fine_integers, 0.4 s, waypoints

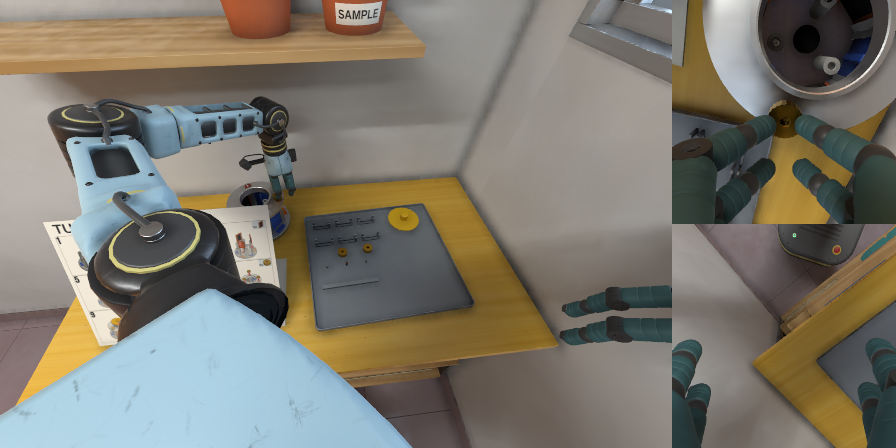R 401 -100 1161, 0 0 -100, -29 96 0, 112, tips 19 -66 131, 19 66 131, -19 66 131, -19 -66 131. L 350 580 953, -1 0 -100, 32 95 0, 12, tips 19 15 131, 19 -13 130, -19 -14 131, -19 14 131. Base. Head 49 50. Camera 101 58 1467, 42 49 -76, 76 -65 0
40115,-9975,116081,4675,-31058,14,11170,1856,-6586,13115,1857,6572,13120,-1857,6572,13120,-1857,-6571,13121,34983,58012,95251,-5028,-30925,4,1242,1881,1522,13109,1857,-1339,13020,-1857,-1415,13103,-1857,1445,13090,0,0,0,8629,8708

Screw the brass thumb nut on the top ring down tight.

40174,-9881,116094,4675,-31055,18,11170,1856,-6583,13117,1857,6567,13123,-1857,6567,13123,-1857,-6567,13123,33412,56714,94676,-20750,-23570,58,1437,1859,1450,13129,1857,-1588,13175,-1857,-1472,13108,-1857,1410,13102,3,-3,-1,8604,8703
